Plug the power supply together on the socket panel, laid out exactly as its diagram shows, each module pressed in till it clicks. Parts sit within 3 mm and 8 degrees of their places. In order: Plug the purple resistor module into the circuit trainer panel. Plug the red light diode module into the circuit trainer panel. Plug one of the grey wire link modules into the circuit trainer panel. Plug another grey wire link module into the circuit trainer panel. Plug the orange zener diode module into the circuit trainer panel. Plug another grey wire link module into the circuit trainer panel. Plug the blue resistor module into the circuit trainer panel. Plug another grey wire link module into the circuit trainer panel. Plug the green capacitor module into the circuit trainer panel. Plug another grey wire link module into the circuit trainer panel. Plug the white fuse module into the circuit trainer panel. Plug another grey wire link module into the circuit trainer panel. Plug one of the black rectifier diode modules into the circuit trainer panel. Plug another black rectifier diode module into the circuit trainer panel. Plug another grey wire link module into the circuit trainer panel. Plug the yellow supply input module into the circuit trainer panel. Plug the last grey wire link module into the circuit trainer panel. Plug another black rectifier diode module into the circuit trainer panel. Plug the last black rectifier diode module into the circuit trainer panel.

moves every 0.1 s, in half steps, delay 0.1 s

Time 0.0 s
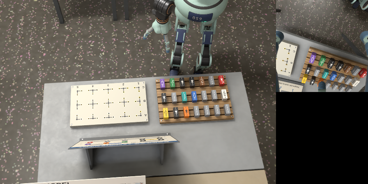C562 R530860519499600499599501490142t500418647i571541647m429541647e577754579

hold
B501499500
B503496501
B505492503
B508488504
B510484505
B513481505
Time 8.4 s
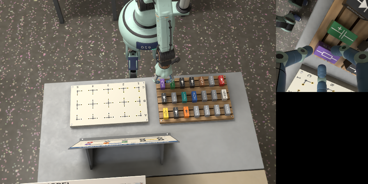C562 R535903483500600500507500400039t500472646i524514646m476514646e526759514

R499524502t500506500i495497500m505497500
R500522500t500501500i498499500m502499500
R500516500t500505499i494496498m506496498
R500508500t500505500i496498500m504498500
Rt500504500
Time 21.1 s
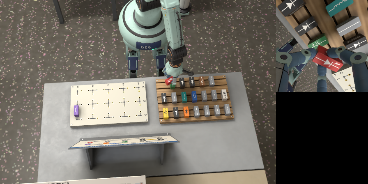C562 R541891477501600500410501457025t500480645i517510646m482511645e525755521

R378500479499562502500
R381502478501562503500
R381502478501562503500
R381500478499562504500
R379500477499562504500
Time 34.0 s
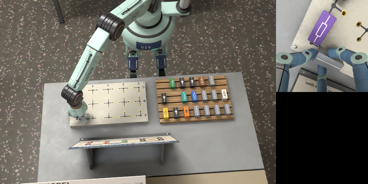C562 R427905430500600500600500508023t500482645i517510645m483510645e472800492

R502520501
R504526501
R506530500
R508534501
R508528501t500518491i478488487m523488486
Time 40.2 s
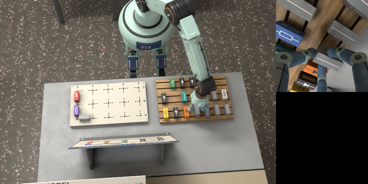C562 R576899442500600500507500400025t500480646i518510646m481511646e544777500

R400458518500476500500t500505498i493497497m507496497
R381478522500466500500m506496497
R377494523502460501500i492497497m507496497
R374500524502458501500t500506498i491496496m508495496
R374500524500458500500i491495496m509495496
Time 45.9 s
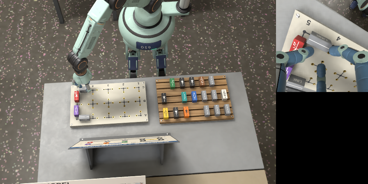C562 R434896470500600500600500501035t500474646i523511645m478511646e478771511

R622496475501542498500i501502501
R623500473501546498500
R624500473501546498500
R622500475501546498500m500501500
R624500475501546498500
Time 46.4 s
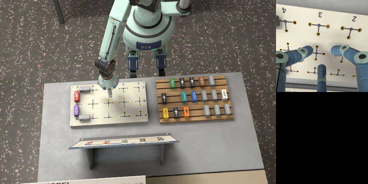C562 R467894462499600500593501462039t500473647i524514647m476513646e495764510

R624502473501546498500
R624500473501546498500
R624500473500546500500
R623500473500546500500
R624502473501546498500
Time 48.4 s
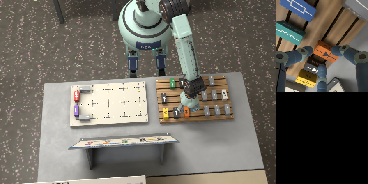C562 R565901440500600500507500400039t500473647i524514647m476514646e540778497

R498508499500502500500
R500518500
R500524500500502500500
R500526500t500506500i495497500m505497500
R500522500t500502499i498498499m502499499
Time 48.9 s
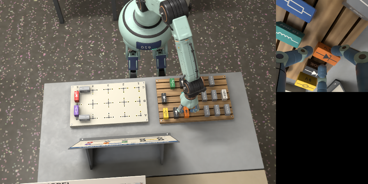C562 R565904440500600500506500400039t500473647i524514647m476514646e540780496

R500516500t500505499i493496498m506496498
Rt500505500i496497500m504497500
Rt500503501i497498501m502498501
Rt500499500i501500500m499501500
R500498500t500501499i496498498m504498498
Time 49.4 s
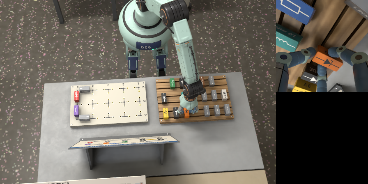C562 R564908440500600500506500400028t500479647i519511647m481511647e541782495

R500486500t500505497i492496496m507496496
R498468499t500507497i490495495m509495496
R487446500
R468434502t500507498i491495496m509495496
R432438501
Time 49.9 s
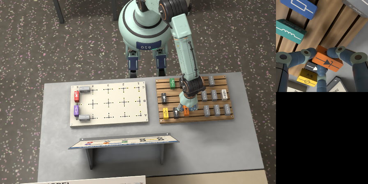C562 R562899440500600500506500400025t500480645i517509645m482510645e539777498

R401456501
R384476502m510496496
R379492503
R375500501
R375502503
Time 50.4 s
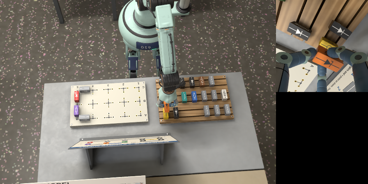C562 R534891442500600500506500400024t500480646i518509645m482510645e526768503

R375500503
R375500503500498500500
R374500501
R375500501
R377500502
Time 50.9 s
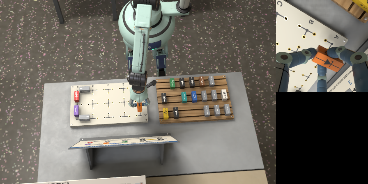C562 R496891443501600500507500400024t500480646i518509645m482510645e508767504

R377500502
R377500502
R377502502
R375502501
R379504503i490496496
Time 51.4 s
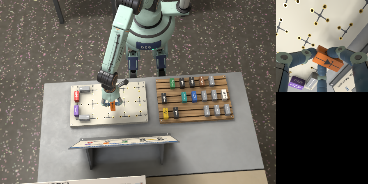C562 R465891444501600500507500400024t500480646i518509645m482510645e495771503

R396514504
R413524501
R441530500
R466532500
R485526499
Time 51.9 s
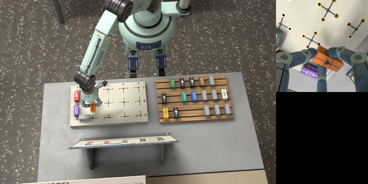C562 R442897445501600500507500400024t500480646i518510646m482510645e481779500

R496520501
R500510500
hold
hold
R502508501t500508496i487494494m512494495
R502516501500502500500t500515492i479489488m520489489
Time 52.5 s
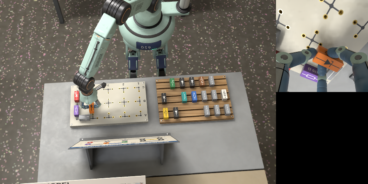C562 R440900445500600500507500400024t500480646i518510646m482510645e480782499

R500518500t500518491i475487485m524487486
R500518500m524487485
R500516500
R500516500
R501520498
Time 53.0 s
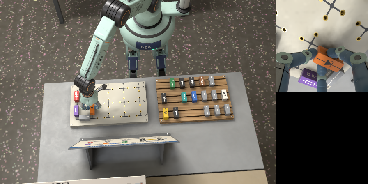C562 R440905445500600500506500400022t500482645i517509645m483510645e479785497

R499526496
R500530494
R500532494
R500526494
hold
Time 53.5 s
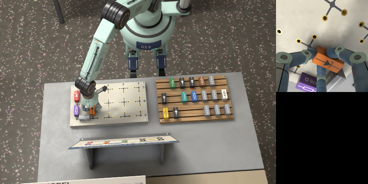C562 R441908444500600500506500400022t500481645i517508644m483508644e478787496

Rt500518491i477488486m522489487
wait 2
R500514500
R499508504t500514494i482492491m517492492
R499506504t500505498i494497497m506497497
R499504502t500498500i501500500m499500500
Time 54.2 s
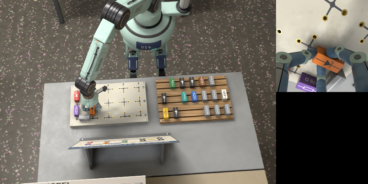C562 R441908445500600500506500400022t500481645i517508645m483508644e478787496

Rt500496500i502501500m498501500
R500500500i502501500m498501500
R500484500
R502468501
R518452504
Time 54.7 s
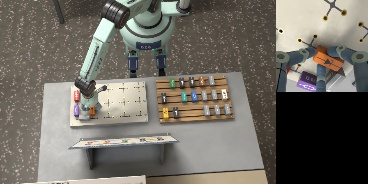C562 R441906445500600500506500400029t500477645i520509645m480509644e478786497

R538442506t500498501i502502501m499501501
R573450509t500497501i503503501m497503501
R603468514t500496501i503504501m497503502
R615484516t500497501i503503501m497503502
R618496518
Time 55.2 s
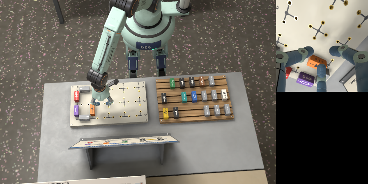C562 R462894447499600500506500400037t500473646i523512646m477512646e492771503

R618500518
R622500519i501501500m499501500
R622500519
R620500518
R618500518
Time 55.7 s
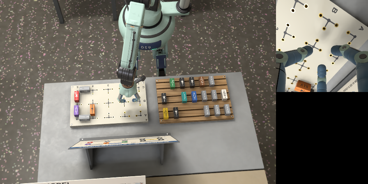C562 R495894452499600500506500400040t500472646i524514646m476514647e508765506

R621500516
R623500517
R620500518
R620500518501498498500
R619500516
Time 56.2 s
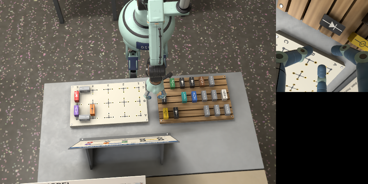C562 R525894456500600500506500400040t500472646i524514646m476514647e520763509

R621500516
R619502516
R621502516500500500500
R621500516
R621500516
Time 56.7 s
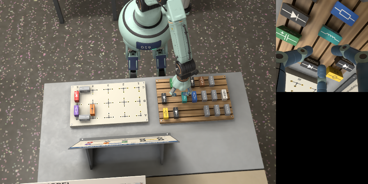C562 R559894460499600500507500400040t500472646i524514646m476514647e534764510

R616502517
R603508514
R585516511
R561522507
R541524505
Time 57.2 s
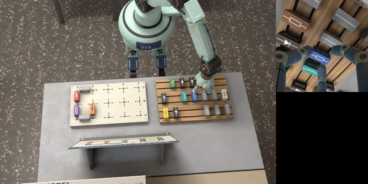C562 R586897464499600500507500400040t500472646i524514646m476514647e548769510

R518522502
R506518502
hold
R500502500
hold
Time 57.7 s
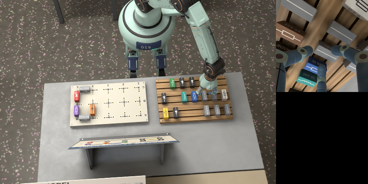C562 R590901464500600500507500400040t500472646i524514646m476514647e553773508

hold
R501510498
R501518498
R501524498
R500526500t500505500i496498500m505497500
R500524500t500502500i499500500m502499500
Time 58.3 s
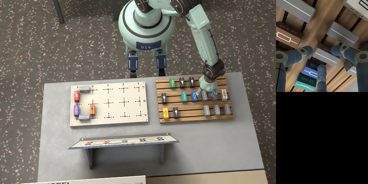C562 R590905464500600500507500400040t500472646i524514646m476514647e554775506

R500518500t500504499i494497499m506497498
R500508500t500505500i496498500m504498500
Rt500504500
Rt500503501i497498501m503499501
R500498500t500499500i501500500m500501500
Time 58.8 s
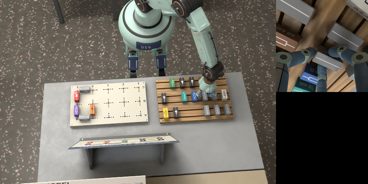C562 R590908464500600500507500400028t500478647i519511647m481511647e555778505

R500484500t500503499i496498498m504498498
R498468499t500507497i492496496m508495496
R485446499t500509496i489494495m511494495
R468434500
R435440500t500507497
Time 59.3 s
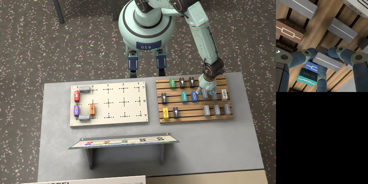C562 R588899464500600499507499400025t500480646i518510646m482510646e552773508

R401456499
R384476500
R378492500
R374500499
R374500501
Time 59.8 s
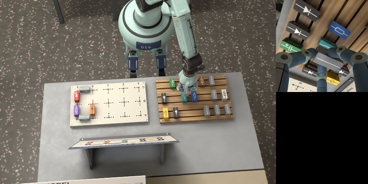C562 R556891464501600500507500400024t500481646i518510646m483510646e533761514

R374500501
R374500499
R376502500
R378500500
R378500500
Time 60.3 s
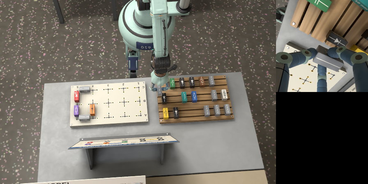C562 R525891465501600500507500400024t500481646i518510646m483510646e522758515

R374500499
R374502499500500500500
R377502498
R375502497
R372500498
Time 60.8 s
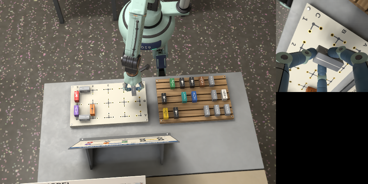C562 R488891465501600500507500400024t500481646i518510646m483510646e505759515

R372500498
R375502497
R375504497
R380504499
R395514499
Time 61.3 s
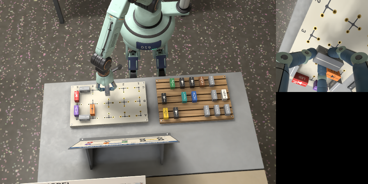C562 R457891465501600500507500400024t500481646i518510646m483510646e492763513

R412524499
R440532497
R463534498
R484526499
R496518501
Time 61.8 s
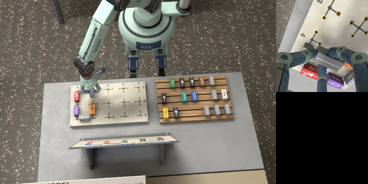C562 R439899466501600500507500400024t500481646i518510646m483510646e479772508

R500510500
Rt500506498m511495495
hold
hold
R500508500500502500500t500512495i484492492m517492491
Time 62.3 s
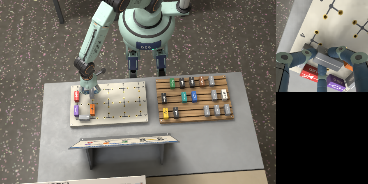C562 R439900466500600500507500400024t500480646i518510646m483510646e479773508

R501518498500504500500t500518491i476487486m524487485
R499520497500504500500i475487484m525487484
R498516499
R499514502t500517491
R502516501
